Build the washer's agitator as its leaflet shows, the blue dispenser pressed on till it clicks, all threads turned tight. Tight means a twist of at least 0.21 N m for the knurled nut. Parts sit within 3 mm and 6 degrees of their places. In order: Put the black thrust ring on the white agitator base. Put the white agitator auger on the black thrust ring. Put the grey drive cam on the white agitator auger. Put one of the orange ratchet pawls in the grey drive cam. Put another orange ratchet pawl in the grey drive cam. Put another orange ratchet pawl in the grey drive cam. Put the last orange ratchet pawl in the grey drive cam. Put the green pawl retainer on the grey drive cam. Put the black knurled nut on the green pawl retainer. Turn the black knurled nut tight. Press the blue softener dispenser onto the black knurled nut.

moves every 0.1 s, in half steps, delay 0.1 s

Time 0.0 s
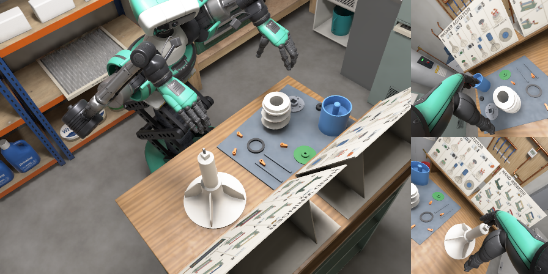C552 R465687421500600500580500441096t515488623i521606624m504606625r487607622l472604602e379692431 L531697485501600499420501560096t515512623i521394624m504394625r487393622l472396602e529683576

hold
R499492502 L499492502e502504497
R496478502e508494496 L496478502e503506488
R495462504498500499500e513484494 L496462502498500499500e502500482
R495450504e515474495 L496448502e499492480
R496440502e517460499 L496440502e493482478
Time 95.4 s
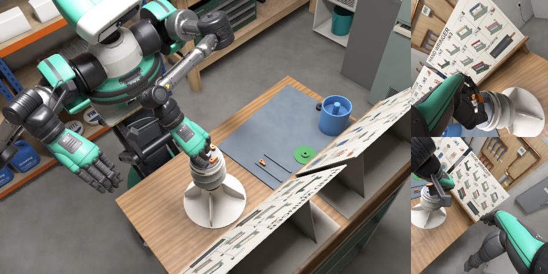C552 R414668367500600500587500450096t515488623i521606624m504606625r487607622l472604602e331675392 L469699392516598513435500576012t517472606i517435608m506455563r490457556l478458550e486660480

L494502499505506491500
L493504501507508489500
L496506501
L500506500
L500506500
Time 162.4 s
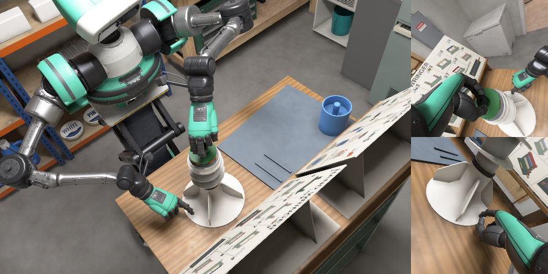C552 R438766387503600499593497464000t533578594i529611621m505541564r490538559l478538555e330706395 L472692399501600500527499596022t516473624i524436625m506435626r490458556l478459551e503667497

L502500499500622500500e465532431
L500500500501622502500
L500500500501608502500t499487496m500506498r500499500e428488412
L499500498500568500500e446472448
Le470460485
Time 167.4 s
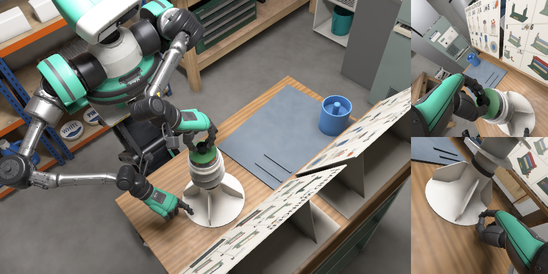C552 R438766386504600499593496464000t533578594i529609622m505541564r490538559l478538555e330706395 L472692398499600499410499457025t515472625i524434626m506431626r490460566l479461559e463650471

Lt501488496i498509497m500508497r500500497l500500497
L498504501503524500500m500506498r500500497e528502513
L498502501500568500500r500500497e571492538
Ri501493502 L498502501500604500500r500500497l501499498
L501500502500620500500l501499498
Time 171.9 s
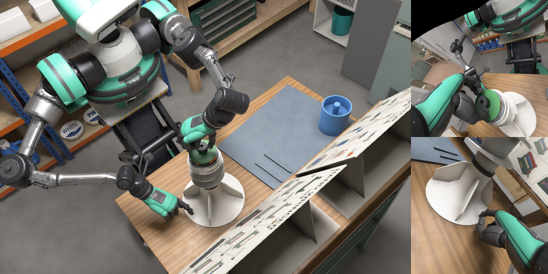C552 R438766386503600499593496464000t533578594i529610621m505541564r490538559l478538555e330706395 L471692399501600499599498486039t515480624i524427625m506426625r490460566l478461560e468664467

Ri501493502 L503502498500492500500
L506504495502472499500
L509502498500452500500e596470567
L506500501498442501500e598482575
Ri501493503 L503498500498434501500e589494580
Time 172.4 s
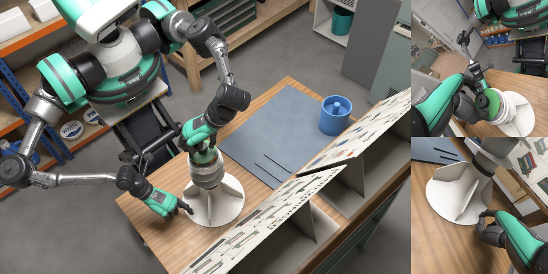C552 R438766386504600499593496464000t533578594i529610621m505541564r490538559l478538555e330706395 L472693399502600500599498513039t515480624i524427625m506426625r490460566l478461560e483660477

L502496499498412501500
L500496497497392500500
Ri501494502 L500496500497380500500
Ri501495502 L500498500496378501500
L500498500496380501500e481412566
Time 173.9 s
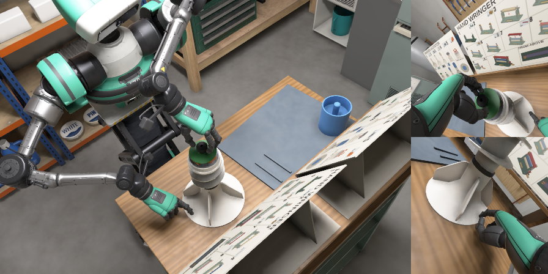C552 R438766386503600499593496464000t533578594i529611621m505541564r490538559l478538555e330706395 L472692398499600499401499512031t515477624i524431625m506430625r490460566l478461560e470637484

L500502500503384500500t500496500i500505500m500505500e463600402
L501504502503420500500t500496500i500505500m500505500
L500504503503462500500t500496500i500501500m500500499
L498502501t500499500i499502500m500502500
Lt501495499i499504499m500504499r500500499l501500499
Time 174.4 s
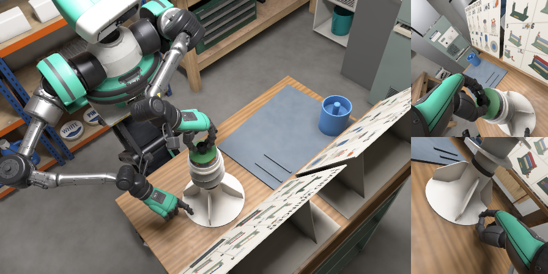C552 R438766386504600499593496464000t533578594i529610621m505541564r490538559l478538555e330706395 L472692399499600500410499457025t515473625i524434626m506433625r490460566l478461560e464651471

R498514504 Lt501490497i499507498m500506498r500500497l501500497
L502502499502520499500t501487496i499509497m500507497e522498511
L502502499500562500500r500500497l501500497e563490534
L502502499498598501500t501489497r500500497l501499498
L502500499498614501500l501499498
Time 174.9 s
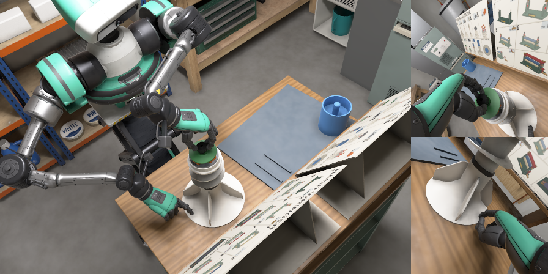C552 R438766386504600499593496464000t533578594i529610621m505541564r490538559l478538555e330706395 L472692399499600500400499491022t515472624i524435625m506435625r490460562l479460556e474649477

Ri501492503 L502500499500616500500m500505498r500500497l500500498
L499500498500616500500
L499502498500616500500r500499497l500500498
L499502498500616503500
Ri501493502 L499502498500616503500
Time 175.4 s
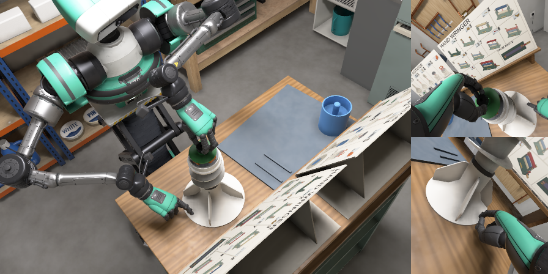C552 R438766387504600499593496464000t533578594i529610622m505541564r490538559l478538555e329706395 L472692399501600501439500579022t515472624i524435625m506435625r490459558l479460553e495653494

L499502498501616502500r500499498l500499499e551552541
L499502498501616502500
L499502498501616502500
L499502498500616503500t502488497r499499499l500499499
L500500497498616501500e492544461
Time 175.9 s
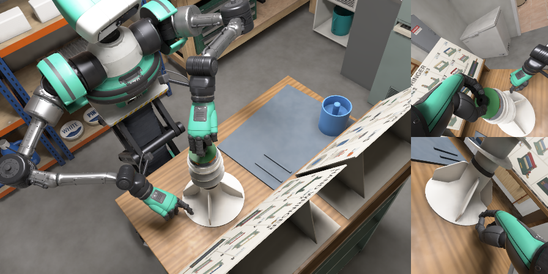C552 R438766387504600499593496464000t533578594i529610622m505541564r490538559l478538555e329706395 L472692399501600501533499595022t515472624i524436625m506435625r490458556l478459552e503667498

L500500497500618500500
R497514502 L500500497500618500500
L499502498501610502500t501493498i499504499m500502499
L499502498500598500500t500499500i500501500m500501500
L500502497502586499500t499501500i500499500m500499500
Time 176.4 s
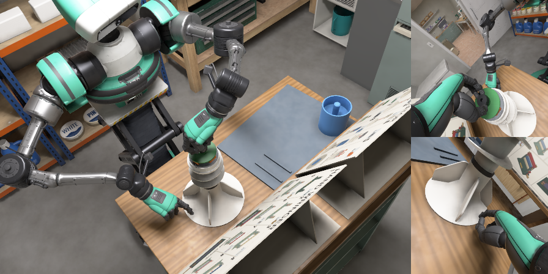C552 R438766386504600499593496464000t533578594i529610622m505541564r490538559l478538555e330705395 L472692399501600499596500529023t517474624i524435625m506436624r490458556l478458551e491672480

L500502500503564498500t499501500i500498500m500498500
L500502500503534498500t499502500i500498500m500497500
Ri501493502 Lt499502500i500497500m500496500
Lt499505500i500493500m500493501r500502502l500501501
Lt499505500r500502506l501502505
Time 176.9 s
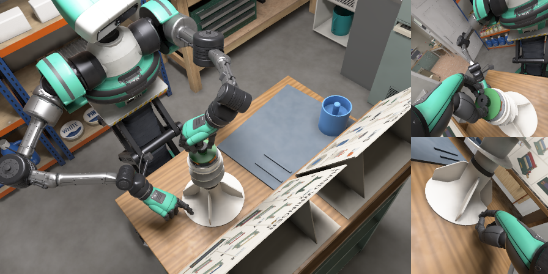C552 R438766386504600499593496464000t533578594i529610621m505541564r490538559l478538555e330705395 L472693399501600499600499500032t515478624i524431625m506431625r490458556l478458551e479669471

Ri501493502 Lt499503500i499496500m500495501l500501504
Lm500498500l501502504
Lr500500502l501502503
L504502499r500500502l501501504
Lr500500502
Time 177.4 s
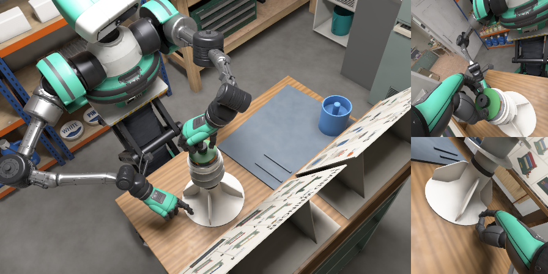C552 R438766386504600499593496464000t533578594i529610621m505541564r490538559l478538555e330705395 L472693399501600500600499500039t515481624i524427625m506427625r490460563l479462558e479669471

Lr500500502
Lr500500502
Ri500493502
L502500499500496500500
L500500500500472500500
L500500500500446500500e578516560
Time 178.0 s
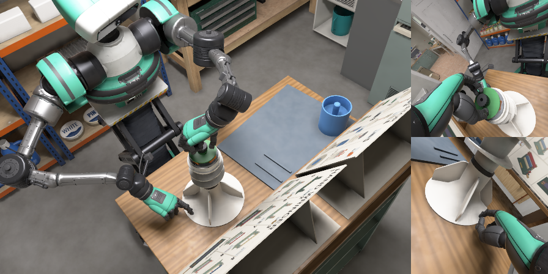C552 R438766386504600499593496464000t533578594i529610621m505541564r490538559l478538555e330705395 L472693398502600500600498507039t515481624i523427625m506427625r490460566l479461560e482670473

Ri500492503 L502500503498430501500
L502498503498412501500
L501498502498394501500e575496591
L499500498498380501500
L499500498498378501500
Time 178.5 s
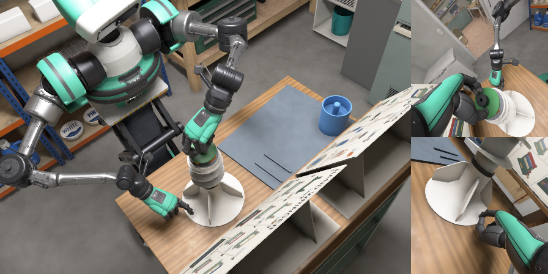C552 R438766387504600499593496464000t533578594i529610621m505541564r490538559l478538555e329706395 L472693399502600501565498576039t515481624i523427625m506427625r490460566l479461560e501670493

L499498498497378500500
L499498498497380500500e496438531
L499500498497380500500
L500500497499380498500
L502500496499378498500e445438460
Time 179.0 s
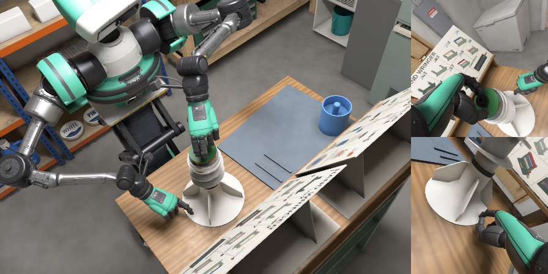C552 R438766387504600499593496464000t533578594i529610621m505541564r490538559l478538555e330706395 L471693399500600501468499595039t515481624i523427625m506427625r490460566l479461560e500657499

L503498495500376497500
L505498496500376497500
Ri501493503 L502500499500376497500t500499500e412476422
L502500499502376499500t500494500i500505500m500505500
L500498497502376499500
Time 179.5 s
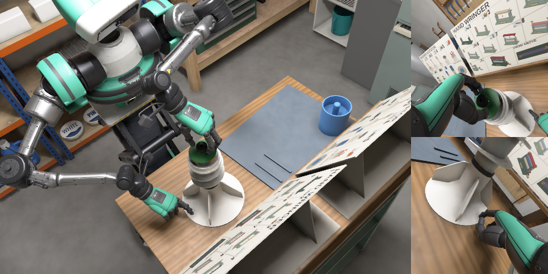C552 R438766387504600499593496464000t533578594i529610622m505541564r490538559l478538555e330706395 L472692399499600499402499519037t515479625i523428625m506428625r490460566l479461560e481648482

Ri501493502 L499500498502392499500t500495500i500505500m500505500
Ri501492502 L498502501503416498500t500495500i500505500m500505500e422516447
L501504502504436499500t500496500i500505500m500505500e420498464
Ri500494502 L501500502503442500500t500495500i500505500m500501500e411490471
Ri500494502 L500498500500452500500t501497499i500501499m500501499e418498473
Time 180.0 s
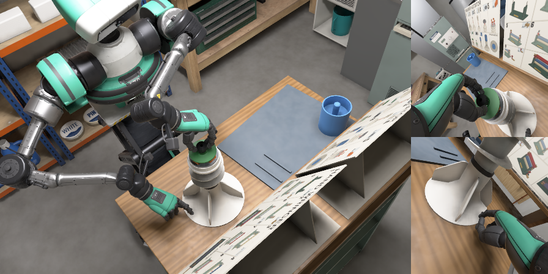C552 R438766386504600499593496464000t533578594i529610622m505541564r490538559l478538555e330706395 L472693399499600501414500449024t514474625i524435626m506434626r490460566l479461560e460651469

L499496498499472498500t502492498i500502499m500503499r500500499l500500499
Lt502490497i499504498m500505498r500500497l501500497
Lt502490498i499506499m500506498
Lt502490497i499507498m499507497r500500497
L502498499500502500500t502488497r500500497l501500497
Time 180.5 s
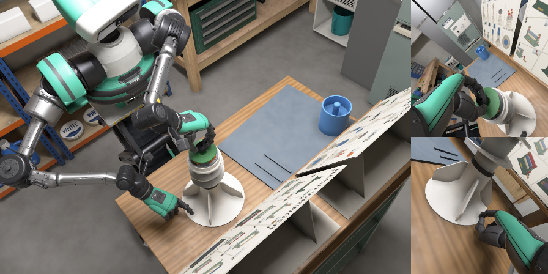C552 R438766387504600499593496464000t533578594i529610621m505541564r490538559l478538555e329706395 L472693399500600500421500439023t515472624i524435625m506434625r490460563l479461557e454651467

L503500500501528502500
L503500500501562502500t501492498i499505499m500505499r500500497e565460543
L503500500501590502500r500499497l500500498e599468557
L503500498498606501500e613484566
Ri500492502 L503500498498616501500t500490497m500505498r500499498l500499498
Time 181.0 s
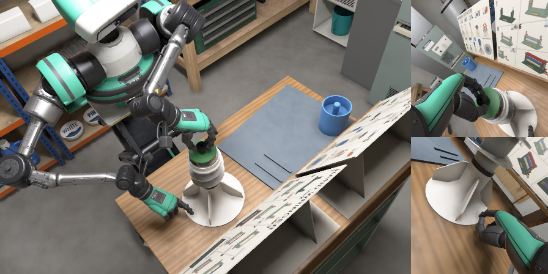C552 R438766387504600499593496464000t533578594i529610621m505541564r490538559l478538555e330706395 L472693399500600501401500489023t516472624i524435625m506435625r490460558l479461553e470645477

L502500499498620501500t500488497i499506498r500499498
L502500499500622500500t500487497l500499499
L502500499501622502500r500499499l500499499
Ri501492502 L500500497501622502500r499498499
L500502497500622503500l500499499
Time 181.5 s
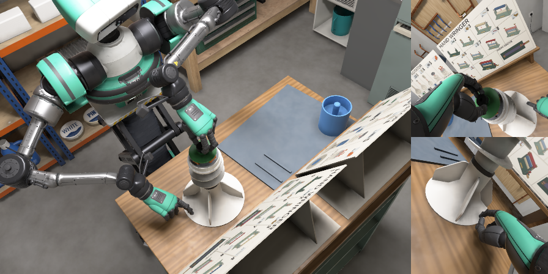C552 R438766387504600499593496464000t533578594i528610621m505541564r490538559l478538555e330706395 L472693399501600501441500581022t515472624i524435625m506435625r490458556l478459551e493649496

L499502498500622503500e558560541
Ri501491503 L499500498500620503500
Ri501491503 L499500498500618503500
L500500497500620503500
L500500497501622502500e491554446
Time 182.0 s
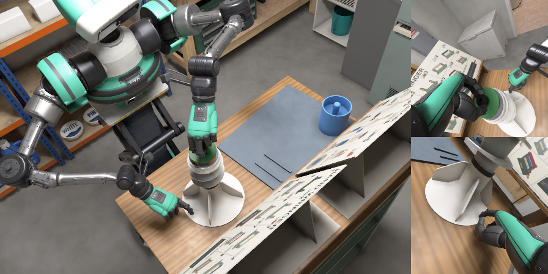C552 R439766387504600499593496464000t533578594i529609621m505541564r490538559l478538555e330706395 L472693399501600500538499592022t515472624i524435625m506435625r490457556l478459551e503665499

Ri501491503 L500500497501624502500
L499500498501620502500t500490497i499504499m500504498
L499502498501608502500t500497500i500502500m500501500
Ri501492503 L498502497502594499500t499501500i500499500m500499500
L499502498502580499500t499501500m500498500
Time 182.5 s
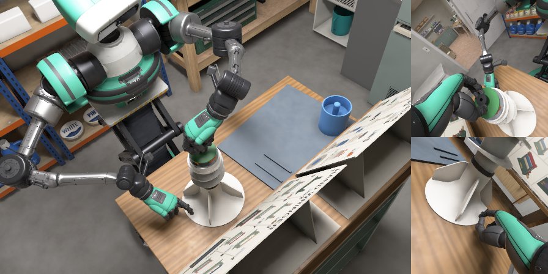C552 R438766386504600499593496464000t533578594i529609621m505541564r490538559l478538555e330706395 L472693399501600499597499523024t516474625i524434625m506435625r490457556l478459551e490670479

L497502500503552498500t499502500i500498500m500498500
Ri500492503 L498502501504522499500t500502500i500498500m500497500
Lt500506500i500494500m500494500r500501501l500501501
L501500502502500499500t500506499m500494500r500501502l501502503
Lt500504500i500495500r500502506l501502505
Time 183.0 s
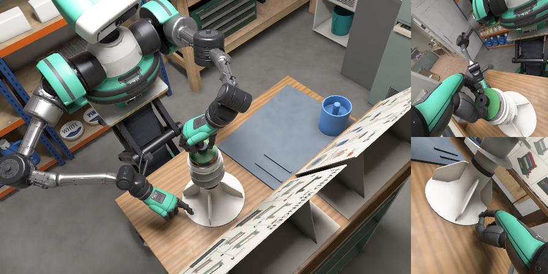C552 R438766387504600499593496464000t533578594i529610622m505541564r490538559l478538555e330706395 L472693399501600499600499500036t515479625i524429625m506428625r490458557l478460552e480669472

Ri500493502 Lt500501500r500501504
hold
L502500499500482500500r500502503l500499503e531496519
Ri500492502 L503500500500452500500
L504500502500428500500r500501503l500500503
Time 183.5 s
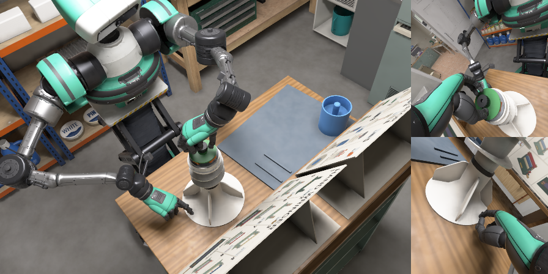C552 R438766387504600499593496464000t533578594i529610621m505541564r490538559l478538555e330706395 L472693399502600500599498513039t515480625i524426625m506427625r490461563l478460558e486668476

L504500502498408501500
L503498500498392501500r500499501e576492593
L500500500498380501500r500499501
L497498500498376501500r500499501
L497500500496378501500e516444562
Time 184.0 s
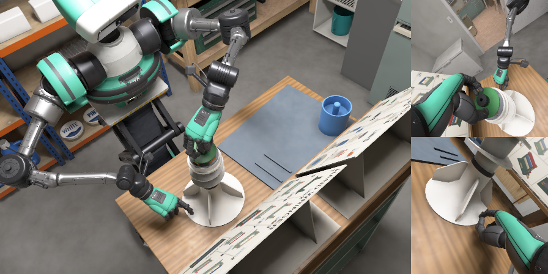C552 R438766387504600499593496464000t533578594i529610621m505541564r490538559l478538555e330706395 L472693399502600502550498587039t515480625i524426625m506427625r490460565l478461559e502666497

L499500498497380500500
L500500497497380500500
L502500496499378498500
L502498496499378498500e442436462
Ri501493503 L503500498500376497500
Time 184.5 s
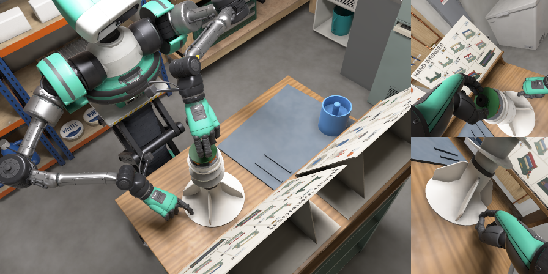C552 R438766387504600499593496464000t533578594i529610621m505541564r490538559l478538555e330706395 L471693399499600501451499587039t515480625i524426625m506427625r490460566l478461559e495650498

L503498498500376497500e417458431
L500500497500376497500
L500500497500376497500t500494500i500505500m500505500e406494417
L500500497502376499500e412526412
Ri501493502 L500500500502390499500i500505500m500505500e427548418
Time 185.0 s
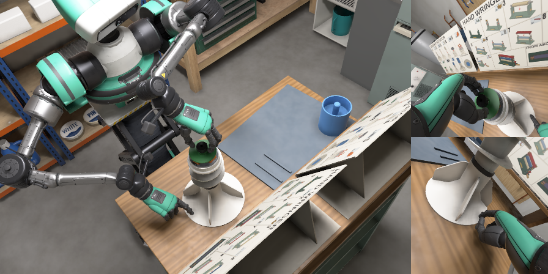C552 R438766387504600499593496464000t533578594i529610622m505541564r490538559l478538555e330705395 L472692399500600499400500500031t515476625i524430625m506430625r490460566l478461559e475646479

L500504503503414500500t500495500i500505500m500505500
L501504502503434500500t500496500i500505500m500505500e432516457
L503504500503442500500t500495500i500505500m500505500e414496466
Ri500493502 L500498500502450499500t500500499i500505500m501500500e411496471
L499498498499470498500t501495499i499501500m500502499
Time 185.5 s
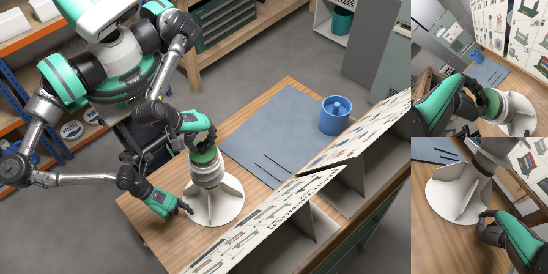C552 R438766387504600499593496464000t533578594i529610621m505541564r490538559l478538555e330706395 L472693399499600500418500443024t514474625i524436626m506434626r490460566l478461559e457651468

Lt502490498i499502499m500505498r500500498l501500498
L502500499t502486497i498506498m500509497r500500497
L502500499501500502500l501499497
Li499507498m500509497r500500497
Lr500500497l501500498
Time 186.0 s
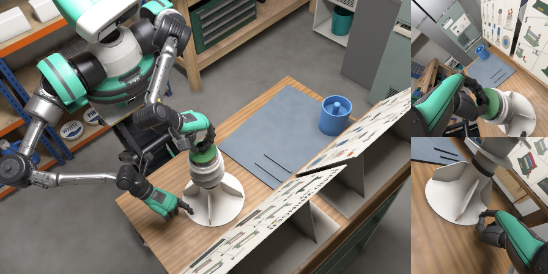C552 R438766387504600499593496464000t533578594i529610621m505541564r490538559l478538555e330706395 L472693399499600500421499439022t515471624i524435626m507434626r490460562l479460556e455652467

Ll500500498
L502500499500524500500r500500497l500500498
L502502499500558500500e559458542
L501502502500586500500r500499497l500499498e595464555
L502500499498604501500e611482563
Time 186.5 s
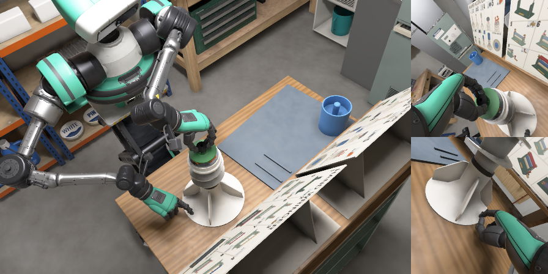C552 R438766387504600499593496464000t533578594i529610621m505541564r490538559l478538555e330706395 L472693399500600500405500468022t516471624i524435625m507435626r490460558l478460553e464646474

L502500499498616501500
L500500497500622500500t499487496r500499499l500499498
L500500497500622500500
Ri500492503 L500500497501622502500
L500500500501622502500r499499499
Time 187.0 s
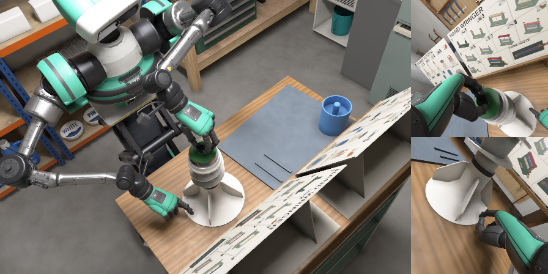C552 R438766387504600499593496464000t533578594i529610621m505541564r490538559l478538555e330706395 L472693399500600501423500564022t516472624i524436625m507435626r490459557l478458551e489646492

L500500500501622502500
L499502498500622503500e559556545
L499502498500622503500
L499500498500620503500
Ri501493502 L500500500501620502500
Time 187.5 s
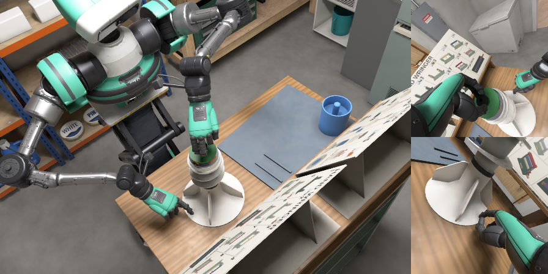C552 R438766387504600499593496464000t533578594i528609622m505541564r490538559l478538555e330706395 L472693399501600501517499599022t516472624i524436625m507435626r490458556l478458551e502661500

L500500497500620500500
L500500497500622500500e470542430
L500500497500622500500t499489498i499504499m499506498r500499500
L499502498501612502500t499496499i500501499m500502499
Ri501493502 L500502497501598502500t499500500i500499500m500499500r500501500
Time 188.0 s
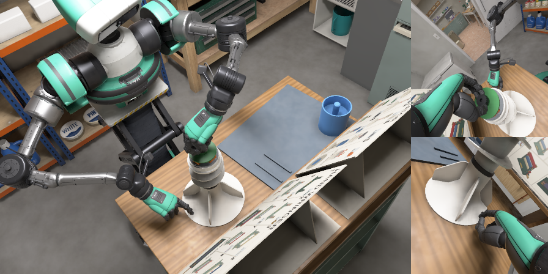C552 R438766387504600499593496464000t533578594i529610621m505541564r490538559l478538555e329706395 L472693399501600499592499538022t516473625i524436625m506435626r490457556l478458551e494671483

L500502497502582499500t499501500i500499500m501498500r500501500
L500502500502552499500t499501500i500498500m500497500
L498500501503522498500t499502499i500498500m500497500
Ri500493502 Lt499503499i500495500m500494500r500500501l500500501
Lt499506499i500493500m500493500r500500503l500502504
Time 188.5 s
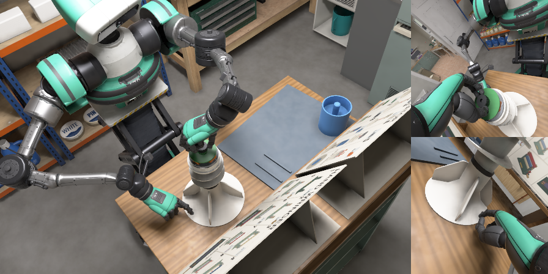C552 R438766386504600499593496464000t533578594i529610621m505541564r490538559l478538555e330706395 L472693399501600500600499500031t516477624i524432625m506431626r490458556l478458551e480669472

L502502499500500497500t499505500m500495500r500501503l500501503
Lt499502500r500501507l501502505
Lr500501505l501500503
Ri500493503 L503500498500482500500r500500504l500500503e527496522
L503500500500452500500r500500502l500500502
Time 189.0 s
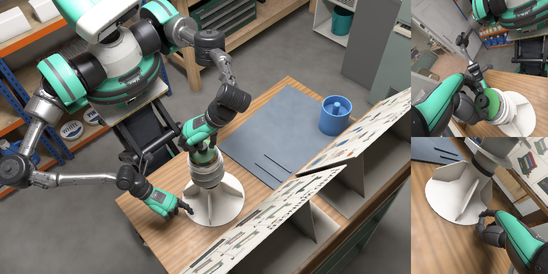C552 R438766387504600499593496464000t533578594i529610621m505541564r490538559l478538555e330706395 L471693399502600499600498503040t515481624i524427625m507426626r490460564l478460557e482669473

L504498502500426500500r500500502
L502500503498408501500l501500501
L503498500498392501500r500500501l501500501e577492597
L502500499498380501500
L499500498498376501500
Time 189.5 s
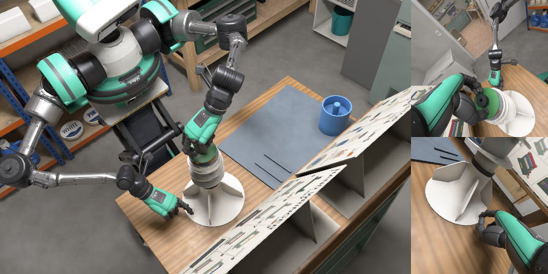C552 R438766387504600499593496464000t533578594i529610622m505541564r490538559l478538555e329706395 L472693399502600501567498574040t515481624i524427625m507426626r490460566l479460559e501668493

L499498498497378500500l500501501
Ri500494502 L499500498497380500500e494434538
L500500497497380500500
L502500496497378500500
L503498498499376498500e443436464
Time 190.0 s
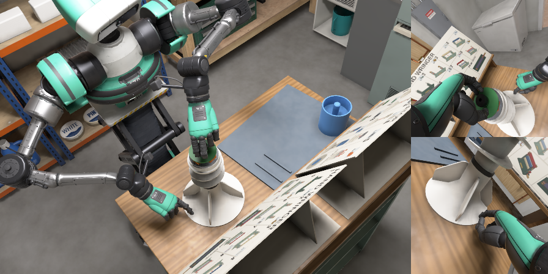C552 R438766387504600499593496464000t533578594i528610622m505541564r490538559l478538555e330706395 L471693399500600501471499596040t515481624i524427625m507426626r490460566l478461560e498653500

Ri500494501 L503498498500376497500
L503498498500376497500e417456431
L502502496500376497500
Ri500493502 L503500498500376497500t500495500i500504500m500506499
Ri500492503 L500500497502376499500
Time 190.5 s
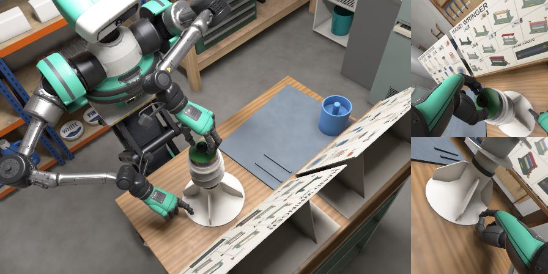C552 R438766387503600499593497464000t533578594i528610621m505541564r490538559l478538555e330706395 L472693399499600499402499521038t515480624i524427625m507427626r490460566l478461560e480645484

L500500500502388499500i500504500m500505500e425546419
L498502501502412499500t500497500i500504500m500504500e437542437
Ri501492503 L501504502504432499500t500497500i500504500m500504500e432520459
L503502500503440500500t500497500i500504500m500501500e413498464
L500498500500450500500t500497500i500504500m500499500e416496472
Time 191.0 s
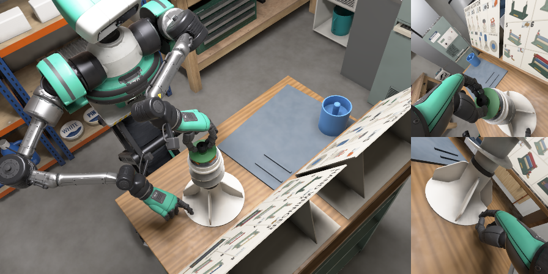C552 R438766387504600499593496464000t533578594i529609622m505541564r490538559l478538555e330706395 L472693399499600501414499449026t515474624i524434625m507434625r490460566l478461560e461651469

L499496498499472498500t500501500i500505500
Ri500493502 L500496497t501498500i499501500m500502500
L502500499t501493499i499504499m500505499r500500498l501499498
L502500499500500500500t501489498i499505498m499507498r500500497
Lt501492498m500504498l501500497
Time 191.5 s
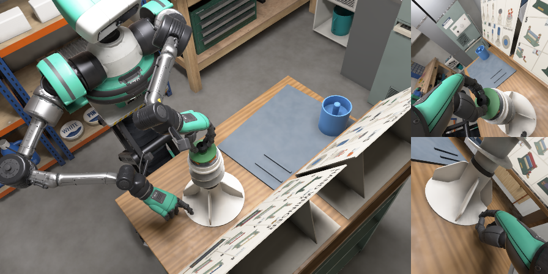C552 R438766387504600499593496464000t533578594i529610621m505541564r490538559l478538555e330706395 L472693399500600500421500439023t515473624i524435626m506435625r490460564l479460558e455651467

L502500499500502500500t501491498i499506499m500505499r500500497l501500497
L503502500501528502500i499506499r500500497
L503502500501562502500r500500497l500500498e564462541
L502502499500588500500r500500497l500500498e596472554
L502502496498604501500e611486563
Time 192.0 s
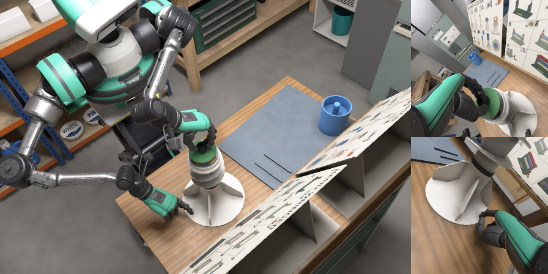C552 R438766387504600499593496464000t533578594i529610621m505541564r490538559l478538555e330706395 L472693399500600501405500470022t516472624i524435626m506435625r490460560l479461554e465646474

L500502497498616501500t499489497i499507498m500505498r500499497l500499498
L500500497498622501500t500488497l500499498
L502502499500624500500t500487497m500506498
Ri501493503 L502502499501622502500r500499499l500499499
L499502498501622502500l500499499
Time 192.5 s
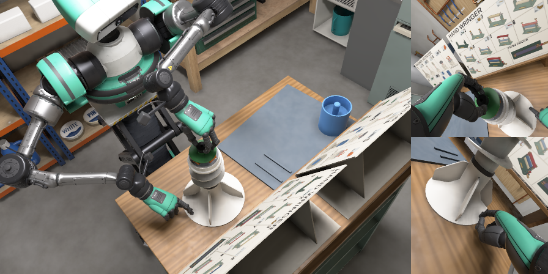C552 R438766387503600499593496464000t533578594i528610621m505541564r490538559l478538555e330706395 L472693399501600501425500566022t515472624i524435626m507435625r490459557l478459552e490647493

L499502498500622503500r500499499
L499502498500622503500e558560544
Ri501494502 L499502498500620503500
L500502497500620500500t502487497r499499499
Ri501495501 L502502499500620500500
